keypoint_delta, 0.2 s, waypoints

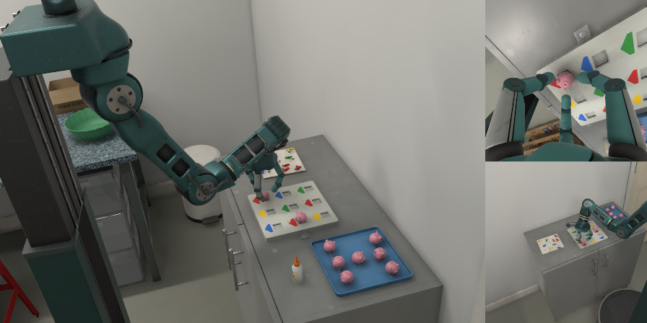R -30 891 1240, 0 100 0, 69 0 -73, 44, tips 0 -31 153, 26 15 153, -26 15 153. Base. Camera 943, -6 53 84, 99 11 0

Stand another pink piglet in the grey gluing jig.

R515473484505500510494500489t500499500i500500500m499501500 B500500500
